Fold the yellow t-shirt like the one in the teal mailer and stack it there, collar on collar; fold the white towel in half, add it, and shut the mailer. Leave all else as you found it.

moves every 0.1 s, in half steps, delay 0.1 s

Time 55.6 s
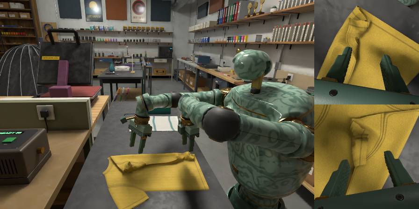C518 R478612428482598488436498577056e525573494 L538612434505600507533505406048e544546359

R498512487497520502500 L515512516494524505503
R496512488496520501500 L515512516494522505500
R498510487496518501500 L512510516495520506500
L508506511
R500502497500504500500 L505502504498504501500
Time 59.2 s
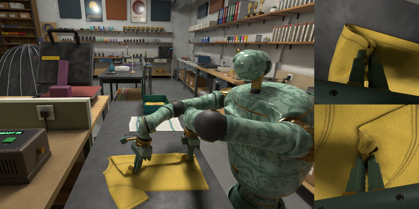C518 R480631415479597488453500588006e527582484 L542630437500600500511500401007e541553368

R507498492 L504500492
R506500491 L503500490
hold
R503498498
hold
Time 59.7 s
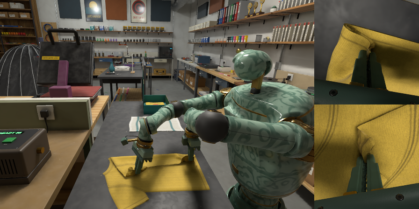C518 R481631413478597489453499588004e528582482 L543630435500600500511500401003e541552366

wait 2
R498486511499502498500 L502492506
R497470522 L503486510500502500500
R496462531500504500500 L502482513
R497462532502506499500 L501482514
R495460534500506497500 L501482514
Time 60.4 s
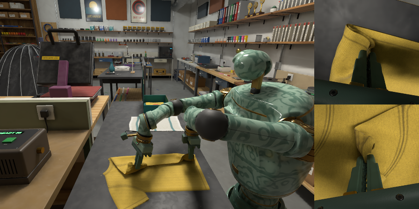C518 R480626417478597489454500589004e527580486 L543628437500600500511500401003e541551368

R495460536500506497500 L502482516
R495460539500508497500 L502482519498502501500
R494460542503508498500 L503484520
R494462545502508496500 L503486520500502500500
R493464548500508497500 L501490522
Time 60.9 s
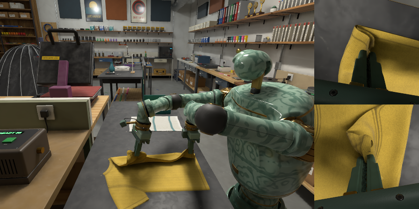C518 R479616427480598491460500592004e525574493 L543624441500600500510500400003e541549372

R492466549500510497500 L501492522500502500500
R492468549502510499500 L503496523
R493472548502510499500 L503496523500502500500
R494476545500510497500 L504498522
R493478543500510497500 L503498520500502500500
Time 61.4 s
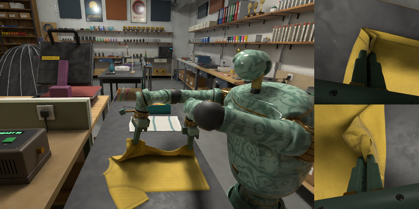C518 R477608439481598493467501595004e526569502 L543622447500600500508500400003e541548378

R493482540502510499500 L503498520501504502500
R493484538502508499500 L502496519
R493486538502508499500 L503498518500502500500
R495488534500508497500 L502498516
R496490531500508497500 L501498514
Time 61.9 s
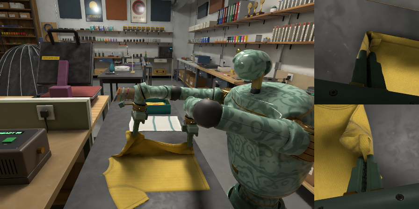C518 R475604449482598495475501597004e526566508 L543622452500600500506500400003e542548383

R497494520502504499500 L502498509
L502500503
hold
hold
hold
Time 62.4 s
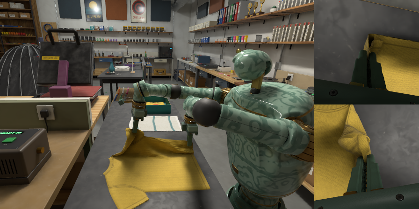C518 R474603454483599496478500598004e527565511 L544622454500600500506500400003e542549385

hold
R503506488 L502500496506502501500
R505514476500498503500 L502502493510502500500
R505520466501496504500 L503502488513500500500
R505522466502496506500 L502504489516500501500
R505524464501496504500 L503504488516500501500
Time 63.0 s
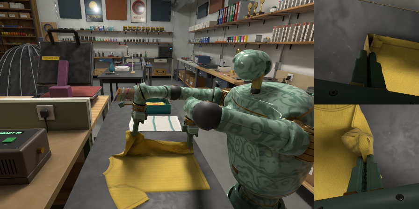C518 R474605450482598496477500597004e526566508 L544622453500600505505505400003e541550380

R505526464501494504500 L503506488516500501500
R504528459500494507500 L503506488518500501500
R506532458500494507500 L505508486520500500500
R505532456502494506500 L504508485520500500500
R505534456502494506500 L504508485520500500500
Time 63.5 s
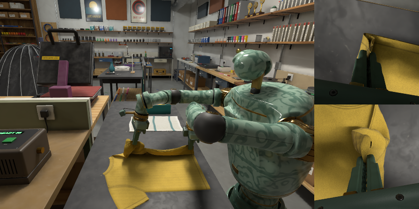C518 R475613440477597496472497596004e526571502 L544624450499598521505521402003e540555368

R505536456500496507500 L502508486520500503500
R504536459500496507500 L502510489520500503500
R504534462500496507500 L502512489518500501500
R502532463500496507500 L503512488517500500500
R502530466502496506500 L502510489516500501500
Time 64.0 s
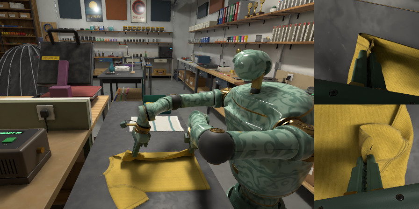C518 R476622429472596496468495595004e526576494 L545627446498593538505538408003e542563355

R503528470502496506500 L503510490514500502500
R502526473501496504500 L503510490513500500500
R502524476501496504500 L502508493513500500500
R502514486 L502504496
hold
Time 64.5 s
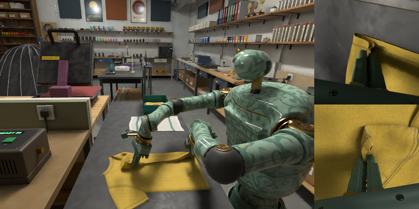C518 R476630421468595496465492593004e527581487 L545629443497587549505549413003e545570345

hold
hold
hold
hold
R502498496500500500510 L500498497500500500510
R504498492500500500514 L501496494497500500512
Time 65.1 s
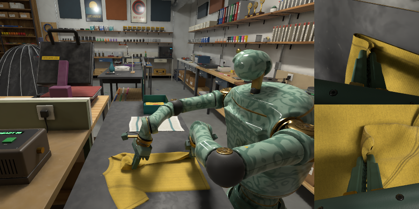C518 R476631420468595496465492593004e527581486 L545630443497587550505550414003e545570345

R504498489 L501494492494500499500
R507498490500500500511 L502494489494500499510
R508498487 L503496488494500499500
R510500483500500500507 L504496485493498500506
R511500482 L501496482493498500500
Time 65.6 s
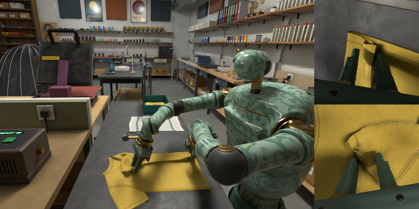C518 R477630418468595496465492593029e527581484 L545629441498588547505547412025e545568344

R511498482 L501498482493500500500
R511496479 L503500480494500499500
R513496478500500503503 L503500478494500499503
R514498479 L501498479493500500500
R514498479500500500500 L501498479493500500500
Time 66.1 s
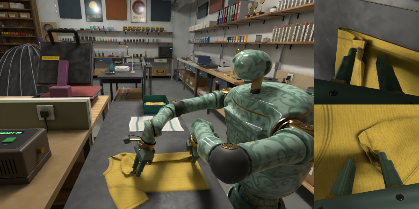C518 R480630413467594496465492593039e528581480 L545629436498591542506542409034e546565342

R514498479 L501500482494500499500
R512496483 L501500482496500498500
R509496488 L502498489
R503498498 L502498496
hold
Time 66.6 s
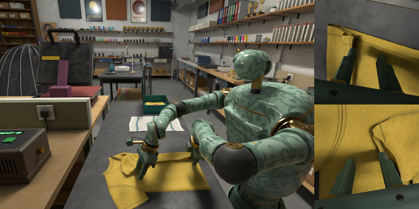C518 R483630408468595497465491593039e529580476 L545628431498593538506538408034e548563340

hold
hold
hold
R504482502500498500500 L500486493496498501503
R505466504500498497500 L498474484493496500505
R508458507502496496500 L495466476493496500500
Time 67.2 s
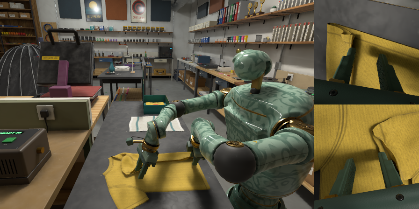C518 R483628408468595496464492593039e528580477 L545627430498593536507536407039e548562340

R510458507502496496500 L492464473493494500500
R512456509501498494500 L489462468490492500500
R513456510501500492500 L486462465489490498500
R515454514502502489500 L481460459490490497500
R519452516502504489500 L478458454492488496500
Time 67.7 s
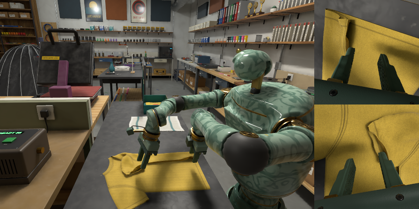C518 R486617410473596497462493592039e527573478 L542617422496596528513529405039e551554336

R524450519502506489500 L475456447492486496500
R527450522500506487503 L471456442489484496503
R531452524502506486500 L464456437489486496500
R531454527502506486500 L459458433489486496500
R533456527500504487500 L455460431490486497500
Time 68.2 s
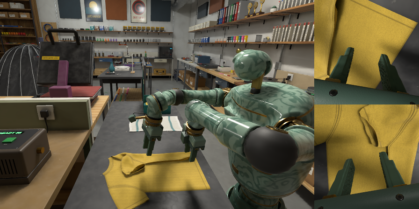C518 R492604416484599498466496594042e527565482 L534606407497598521526521406042e558547328

R535458529500504487500 L455462431490486497500
R537462529502504489500 L456464433492486496500
R536466528502506489500 L455468434492488496500
R535470529502504489500 L455470434492488499500
R533474527502504489500 L456474438492490499500
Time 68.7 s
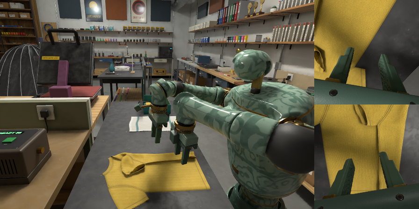C518 R501595423493600499470499595042e527555490 L523597389498599514537513408042e565542323

R533476527501504492500 L457476440492490499500
R531480524501504492500 L461480445493492498500
R520488517 L475486464494494499500
R508494507
hold
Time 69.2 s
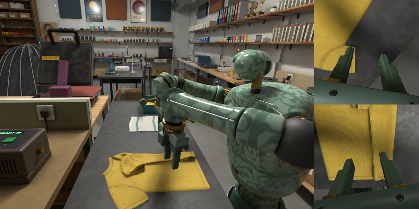C518 R508590428500600500472500596042e528550496 L514592376499600509544508411042e567539323

hold
R519510488500502500500 L486508498498498501500
R535522476500504500500e497516490 L470520497497496502500
R544530469500506500500 L462528496497496502500
R547532467500506500497 L459530496495496504500
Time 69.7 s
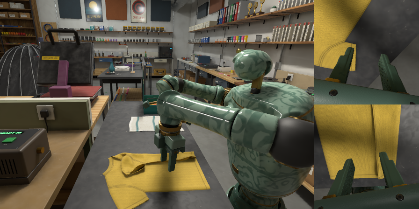C518 R512593425500600500474500597042e527551495 L510595376498600507546507411042e566540324

R555534463500508500500 L456532495494496505500
R558536461498508501500 L452532496494494505500
R561540458500508500500 L448536497494494505500
R562542456500510500500 L445538494495494506500
R565542453500510500500e503520455 L444540492495494506500
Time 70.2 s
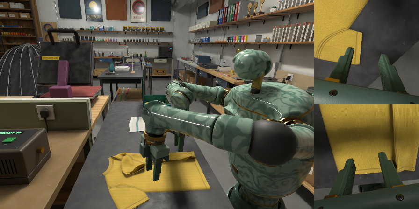C518 R527603415500600500481499598039e527554488 L497604375495600501549504413042e558543330

R566542455497508500500 L445538494494494505500
R565540456497508500500 L446536495494494505500
R560538460500508500500 L449536496494494505500
R554534462500508500500 L454534495495496506500
R551532464500508500497 L456530495495496506500
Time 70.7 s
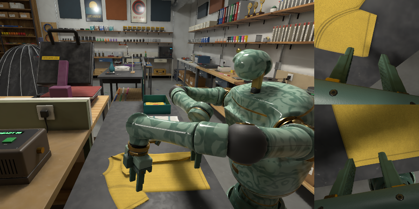C518 R543614404500600501489499599039e529558475 L483614373491600496554501416042e551549339

R546530468499508498500 L460526497495496504500
R539524473 L466522498495496504500
R525514483498502501500 L479512499
hold
R503500500 L500498500
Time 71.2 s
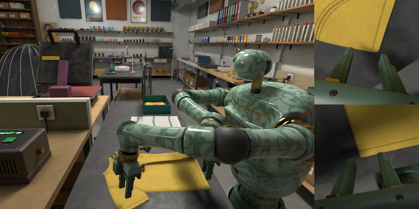C518 R552620397500600500494500600036e532560466 L475620372489599492556500417042e546555346

hold
hold
hold
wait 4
L502496499
hold
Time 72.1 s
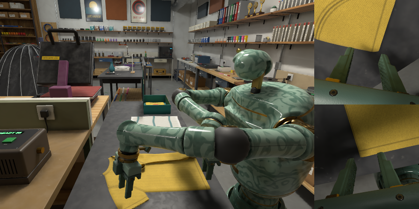C518 R552620397500600500494500600036e532560466 L475620372488599492556500417042e546555346

hold
hold
R501514502e497518502 L501514502500498500500
R501528504 L503530500
R499542506 L503544500500496500500
R499544506500498500500 L503546500
